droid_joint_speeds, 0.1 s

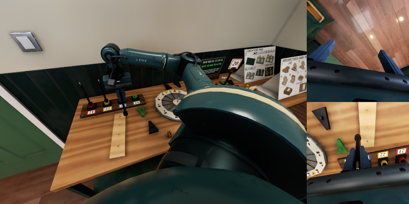R joints 88 60 -78 103 -88 100 -103, 450 -298 184, 0 1 -100, 56 83 1, 11. L joints -30 79 55 122 95 -116 32, 291 439 220, 0 0 -100, -12 99 0, 110. Torso joints 364. Base. Head -53 40. Camera 80 -68 502, 46 -61 -64, -80 -60 0

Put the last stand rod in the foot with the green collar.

[-0.01, -0.06, 0.02, -1.02, -0.12, 0.03, -1.05, 1.00, 0.00, 0.00, 0.00, 0.00, 0.00, 0.00, 0.00, 0.00, 0.000, 0.000, 0.000, 0.00, 0.00, 0.00]
